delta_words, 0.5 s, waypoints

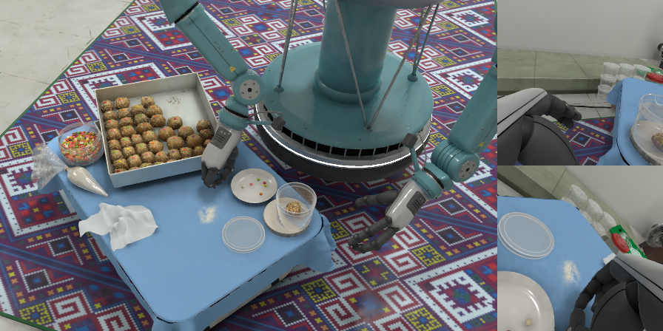R -50 828 749, -2 100 1, -64 0 -77, 0, tips 18 37 106, 19 53 108, 6 44 70. L 236 814 633, -73 66 19, 25 0 97, 95, tips 15 8 124, 21 -102 125, 4 -102 126. Camera 851, 1 72 70, 100 -2 0

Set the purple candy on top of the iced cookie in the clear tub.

R right 25 up 7 near 27 ccw 4 tipright 1t500502500i500499499m500500500 L right 0 close 1t500500501i500500500m500501500
